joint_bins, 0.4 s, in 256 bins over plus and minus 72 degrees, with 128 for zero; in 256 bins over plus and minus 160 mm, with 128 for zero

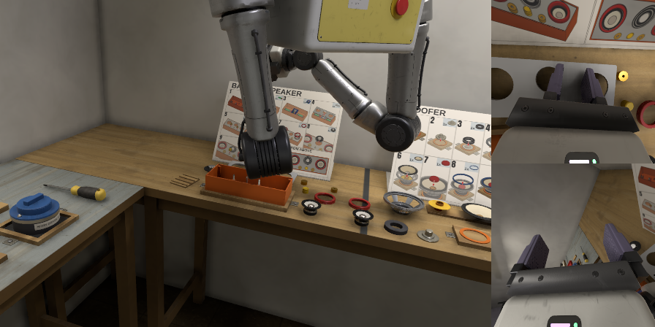R joints -8 11 -23 137 12 -47 -125, 410 -71 362, 83 52 -21, 12 -54 -83, 94. L joints -13 -9 -32 88 8 -44 145, 311 -111 40, 38 -56 -74, -83 -56 0, 32. Torso joints 552. Base. Camera -627 608 519, 78 -51 -37, -52 -85 7

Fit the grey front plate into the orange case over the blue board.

128 128 128 128 128 128 128 255 121 131 127 151 125 113 131 65 127 128 128 128
